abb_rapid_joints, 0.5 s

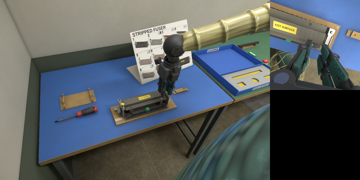R joints 130 73 32 130 -94 -68 -111, 520 -382 125, 0 0 -100, -29 -96 0, 24. Torso joints 702. Base. Camera 174 101 671, 55 -47 -69, -63 -78 3
MoveAbsJ [129.9,73.2,32.2,130.4,-94.0,-68.4,-110.6], vmax, fine, tool0;
g_MoveTo 24.1;
Set_torso [701.7];
Set_base [0.0,0.0,0.0];

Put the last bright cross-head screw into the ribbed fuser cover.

MoveAbsJ [138.3,89.3,28.4,122.7,-97.2,-78.6,-129.0], vmax, fine, tool0;
Set_base [0.0,0.1,0.0];
